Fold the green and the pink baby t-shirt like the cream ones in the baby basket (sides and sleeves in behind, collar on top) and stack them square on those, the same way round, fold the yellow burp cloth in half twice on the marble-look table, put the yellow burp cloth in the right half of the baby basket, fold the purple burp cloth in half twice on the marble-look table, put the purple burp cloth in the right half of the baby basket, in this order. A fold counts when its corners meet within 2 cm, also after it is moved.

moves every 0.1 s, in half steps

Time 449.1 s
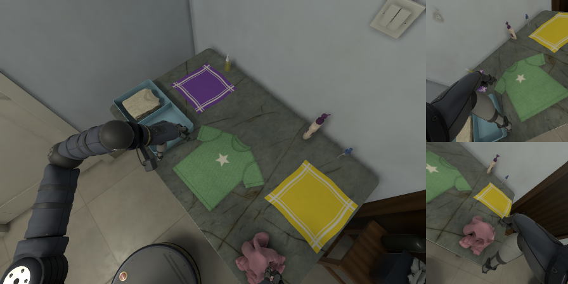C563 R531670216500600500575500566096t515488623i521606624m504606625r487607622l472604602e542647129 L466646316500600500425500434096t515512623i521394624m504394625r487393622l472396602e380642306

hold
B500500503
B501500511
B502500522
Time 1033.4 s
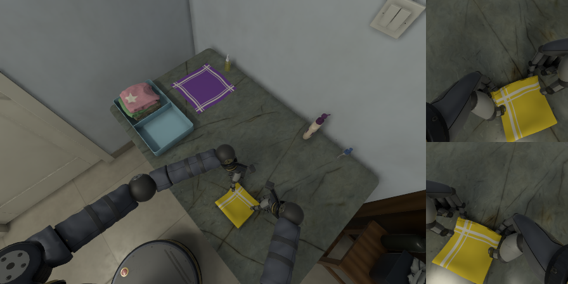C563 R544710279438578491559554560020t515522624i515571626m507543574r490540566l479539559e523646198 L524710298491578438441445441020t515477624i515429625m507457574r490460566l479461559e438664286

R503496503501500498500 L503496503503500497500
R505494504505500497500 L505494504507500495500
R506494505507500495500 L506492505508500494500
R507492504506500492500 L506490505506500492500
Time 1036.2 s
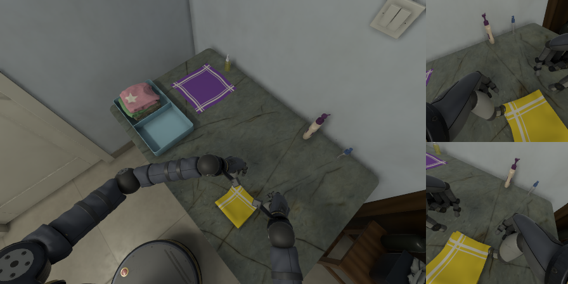C563 R549695280471594519570508571020t515522624i515571626m507543574r490540566l479539559e539636173 L526695303519594471429493430019t515477624i515429625m507457574r490460566l478461560e421671293

R486500491500506500500 L502500494501508498500
R480500486501508498500t500504500i500494499 L506500490501512498500t500495500
R476500482501510498500t500504500i500494499 L507500485500516500500t500496500i500504500
R471502478500512500500i500495500 L509500484500520500500t500496500
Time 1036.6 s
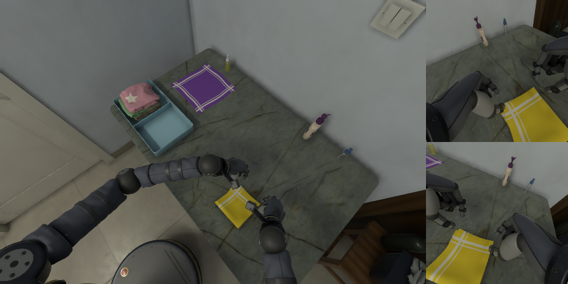C563 R544695276473594522575506566011t515527624i515563625m507543574r490540566l479539559e540635170 L527695301517594470422494437011t515471624i515434625m507457574r490460566l478461560e422670293

R468504476501512498500t500504500 L510502482500524497500t500496500i500504500
R468504476501514498500t500504500i500496500 L510504482500524497500t500496500i500504500
R470506477500514500500t500504500i501495500 L509506484501524498500t500496500i500504500
R470506480498514499500t500504500i501495500 L507506485501524498500t500496500i500504500
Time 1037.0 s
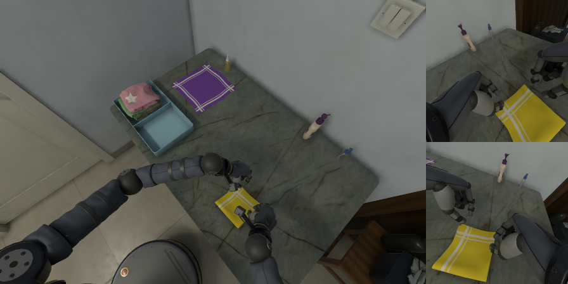C563 R537696271476594525582505558004t515532624i516558626m507543574r490540566l479539559e541635166 L529696297512594468412495453004t515466624i515438625m507457574r490460566l478461560e424670292

R473508480500514497500t500504500i501495500 L509508486500524497500t500496500i500504500
R474510481501514498500t500504500i500495500e501498496 L509508486500524497500t500496500i501504500
R476510482500514500500t500504500i500495500e501500496 L507510485500524497500t500496500i501504500
R476510485500512500500t499504500 L507510488500524497500t500495500i501504500
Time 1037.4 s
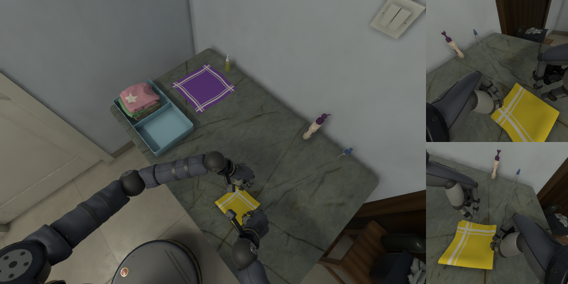C563 R532698267480594528587504548000t515537624i516553626m507543574r490540566l479539559e541636165 L531698294508594466405497470000t515462624i516443625m507457574r490460566l478461560e426669291

R478512486501512498500t500504500 L506510490501524498500t500495500i500504500
R480512486500514497500t500504500 L506510490501524498500t500496500i500504500
R482512487500514497500t500505500 L505512491501524498500i500504500
R485514490501514498500t500502499i500496499 L504514493501524498500t500495499i500504499
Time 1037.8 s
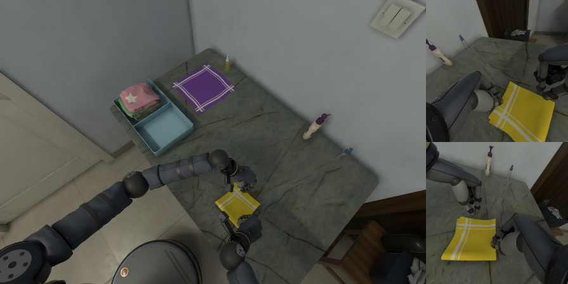C563 R528701265485594530592502539000t515540625i516552626m507543574r490540566l479539559e541638166 L532701292502594466401498489000t515459625i516446626m507457574r490460566l478461560e430668289

R486516491500514500500t500505498i501494498m500500498r500501498l500500498 L504514493498524499500t500491497i501508497m500500497r500500497l501500497
R488516493500514500500m500500497r500500497 L504516495498524499500t500494498i501505498
R491514495501514498500m500500497r500500497l500500497 L504516495501524498500m500500497r500500497
R491516495501514498500m500500497r500500497 L503516497501524498500m500500497r500499498l500499498
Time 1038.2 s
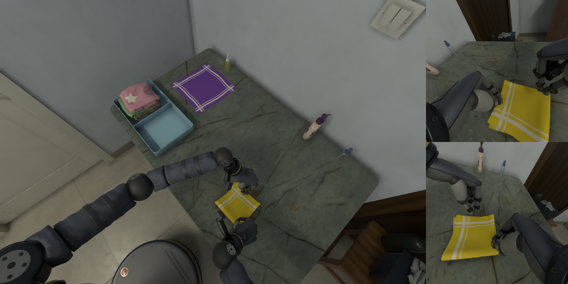C563 R526704263489594533596501529000t515540624i517551625m507543571r490540563l479539557e540642168 L533704290497594466400499508000t515457625i516446626m507457571r490460563l479461557e435666287

R494518495500512497500m500500497l500501498e495508512 L501516496501522498500r500499498
R497520497500510497500r500501498e495506512 L501520498501516498500m500500498
R500524500m500501498 L501522498501510498500l500500499
R500528500500502500500t501504499 L500526500500506500500i501504498
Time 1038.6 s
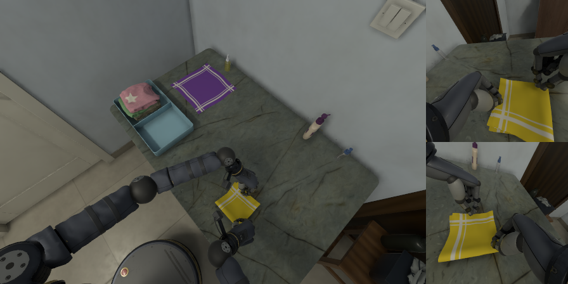C563 R525709263492594533597500523000t515540624i517551625m507544568r490541561l478540555e539644170 L533709290494594467402500519000t515458625i516446626m507456568r490459561l479460555e439664284

R500528500i501496499 L500528500i501504499
R500522500 L500524500t501496498
R500516500i501494498 L499518502
R500508500t500507498i501491497m500500499r500501499l500500499
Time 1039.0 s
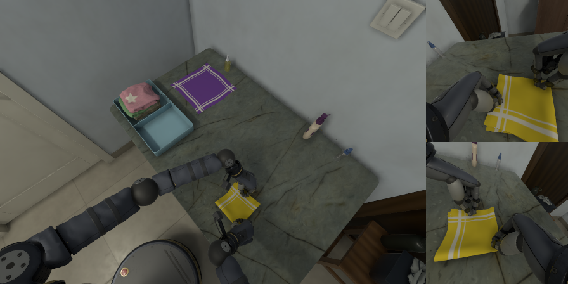C563 R525714263492594533597500523000t515540624i517550625m507544568r490541561l478540555e538647171 L533714290493594466402500519000t515458624i517446626m507457568r490459561l479460555e440665283

Ri501491497m500500498r500501498l500500498 Lt500495499
Rt501508498r500501498l500501498 Lt501492497i501507497m500500499r500499499
Rm500500498r500501498 Lm500499498r500499498l500499499
Ri501492497l501501499 L500500500t501491497i501508497m500500498r500499498l500499498
R498500499t501509497 L498504499t501492498m500499498r499499498
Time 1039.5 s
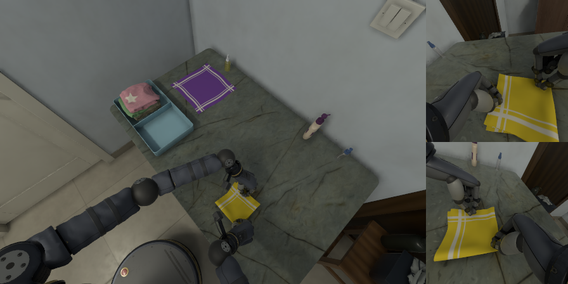C563 R525714263492594533597500523000t515539625i517550625m507544565r490543558l479541553e538647171 L533714290493594467402500519000t515457624i517447625m507456566r490458559l478459553e440665282

R498502499m500500499r500500499 L500506497m500500498
R500502500l500500499 Lr500500499
L500504500m500500499r500500499
Ll500500499
R499502502 L500504497
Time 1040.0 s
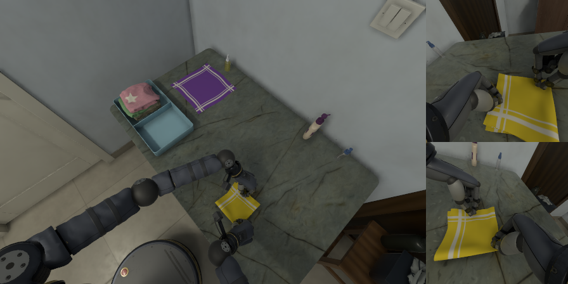C563 R525714263492594533597500523000t515540624i517550625m507544565r490542557l479542552e538648171 L533714290494594467402500519000t515457624i517447626m507456565r490458558l478459553e441665282

hold
hold
hold
R501500498 L499504502500498500500
R503502500500498500500 L497504500500496500500
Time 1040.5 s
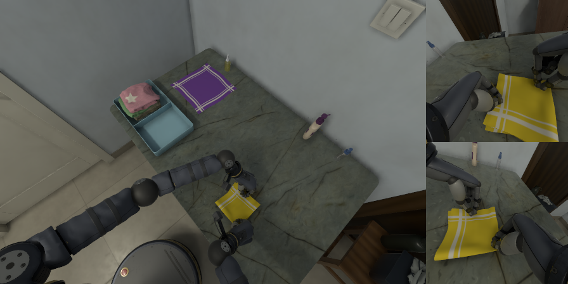C563 R525714263492594533597500523000t515540624i517550625m507544565r490542557l478542552e538648171 L533714290494594467402500519000t515457624i517447626m507456565r490458557l478459552e440666282

R503502500500494500500 L494504500500492500500
R506502500500490500500 L493506502500490500500
R507502498500486500500 L490506502500488500500
R507502498500484500500 L489506501499484502500
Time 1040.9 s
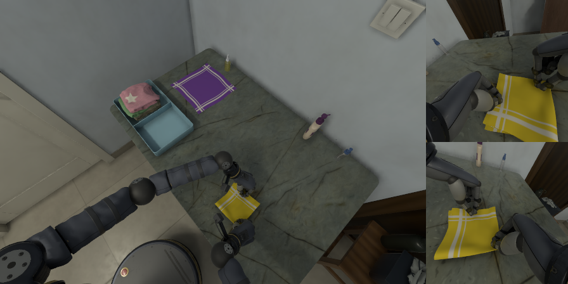C563 R526715263490594533595500530000t515540624i517550625m507544565r490542557l478542552e539647168 L532714290497594466401501512000t515456624i517446626m507456565r490458557l478459552e436669284

R507502498500484500500 L487506500499482502500
R507504498500484500500 L487506500500482500500
R506504500500484500500 L486506501500484500500
R507504498500484500500 L486506498499484502500
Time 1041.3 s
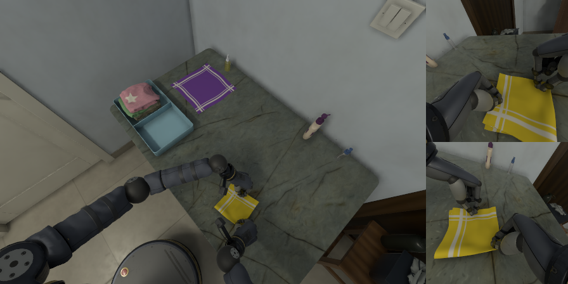C563 R527715262486594531591500542000t515540624i517550625m507544565r490542557l478542552e540646165 L529714290501594466400501499000t515456624i517446626m507456565r490458557l478459552e429674286

R507504498500484500500 L486506498499482502500
R504504498500484500500 L486506498500482500500
R504506498500484500500 L484506497500484500500
R505506497500484500500 L483506496499484502500
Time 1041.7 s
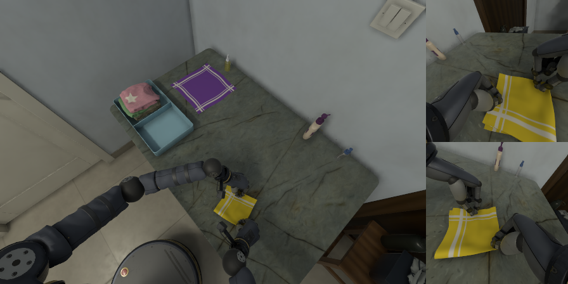C563 R528715262482594530585500553000t515540624i517550625m507544565r490542557l478542552e541645162 L527714289506594466401501486000t515456624i517446626m507456565r490458557l478459552e423678287

R505506497499484502500 L485506496499482502500
R504506498499484502500 L485508496499482502500
R504506498498484499500 L483506496500484503500
R503506497498484499500 L481508495502484501500
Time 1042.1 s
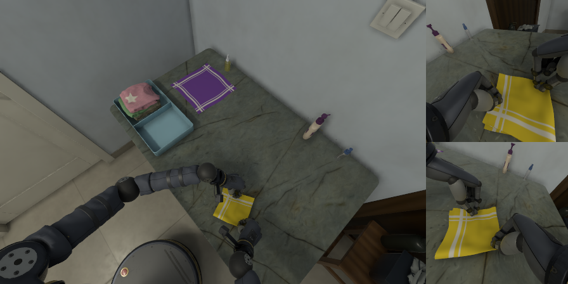C563 R528715262478594527578500563000t515540624i517550625m507544565r490542557l478542552e542643160 L524714288509594467404500474000t515456624i517446626m507456565r490458557l478459552e417681288

R503506497500484500500 L484508494500484500500
R501506498500486500500 L485506493499486502500
R501508498500488500500 L488508495499488502500
R501506498499492502500 L490508497499492502500
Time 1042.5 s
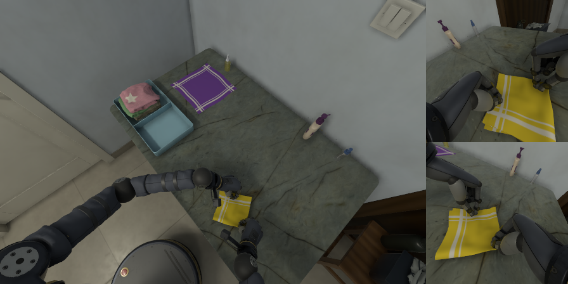C563 R528715261476594525570500571000t516540624i517550625m507544565r490542557l478542552e542642158 L521714287513594468407501464000t515456624i517446626m507456565r490458557l478459552e413683288

R501506498499496502500 L493508499499494502500
hold
hold
L498508499
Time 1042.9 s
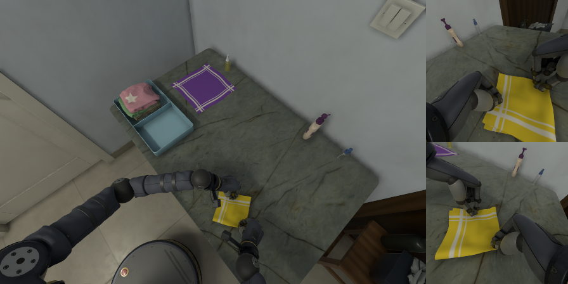C563 R528715261475594524569500573000t515540624i517550625m507544565r490542557l478542552e542642158 L520714287514594468408501461000t515456624i517446626m507456565r490458557l478459552e412684288

R501506498498498499500 L496506499500498503500
R501506496498494499500 L493506496500496503500
R501506496500492500500 L490506497500492500500
R501506496500490500500 L487506494500488500500
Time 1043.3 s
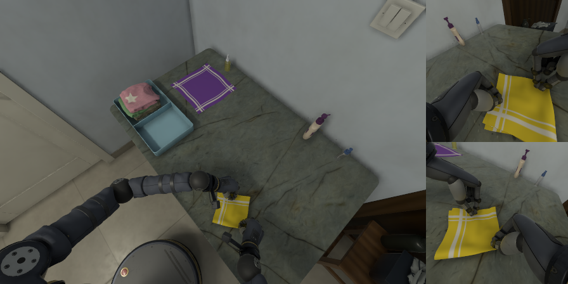C563 R528715261474594523565500576000t515540624i517550625m507544565r490542557l478542552e542641158 L519714286515594469410501457000t515456624i517446626m507456565r490458557l478459552e411685287

R500506497498486499500 L482506493500486503500
R500506497497484500500 L481506492500484503500
R498506496499482502500 L481506492500482503500
R498506496500482500500 L482506490499484502500
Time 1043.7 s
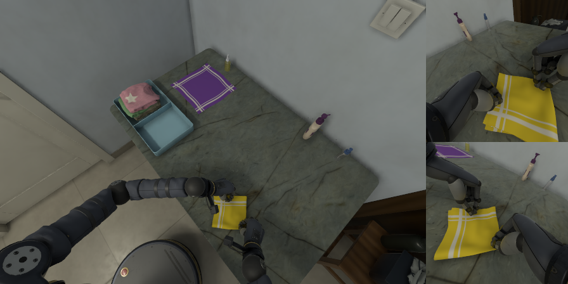C563 R528715260471594519555500584000t515541624i517551625m507544565r490542557l478542552e543638158 L515714285518594472415500447000t515456624i517446626m507456565r490458557l478459552e407687286

R498504496498484499500 L481508489499484502500
R497504497498484499500 L481508489499482502500
R496504499500482500500 L479506488499482502500
R496504499499482502500 L479506488500482503500
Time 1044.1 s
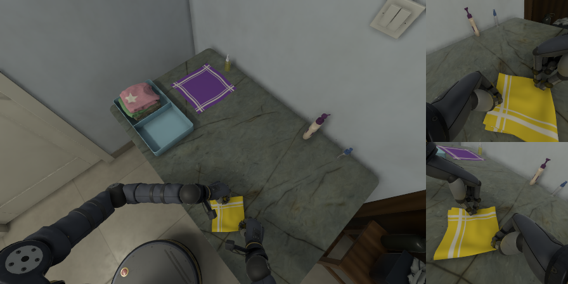C563 R527715259470594515544500590000t515541624i517551625m507544565r490542557l478542552e543634159 L511714282522594474423500436000t515456624i517446626m507456565r490458557l478459552e404690284

R494504498499484502500 L479508488502482501500
R494502498500484500500 L479508488500484500500
R494502498500482500500 L478508486499484502500
R494504500500482500500 L479508485499482502500
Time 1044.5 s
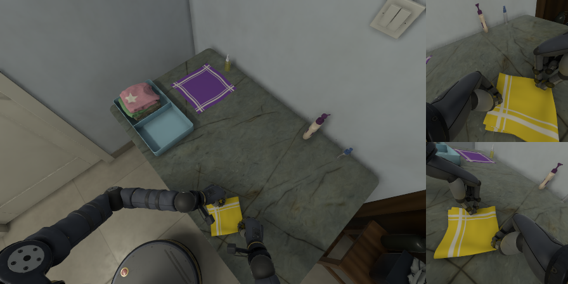C563 R526715259468594511532500595000t515541624i517551625m507544565r490542557l478542552e542630161 L507714280525594477432500427000t515456624i517446626m507456565r490458557l478459552e401693281

R493502499500484500500 L479508485499482502500
R493502499498484499500 L479508485500482503500
R493502499499482502500 L479508485500482503500
R490502499499482502500 L479508485499484502500
